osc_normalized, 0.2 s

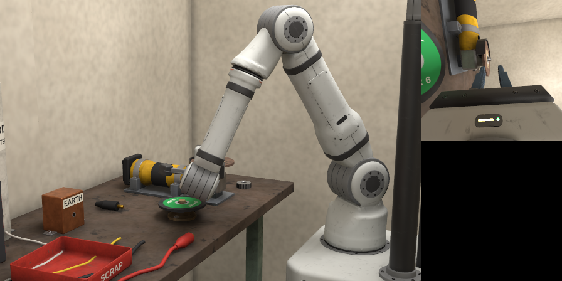R 408 94 963, 39 -92 -5, 1 -5 100, 28. Camera -270 1374 1313, 46 -87 -20, -89 -47 0

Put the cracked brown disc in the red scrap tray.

[0.039, -0.091, -0.078, -0.044, -0.007, 0.007, 0.49]
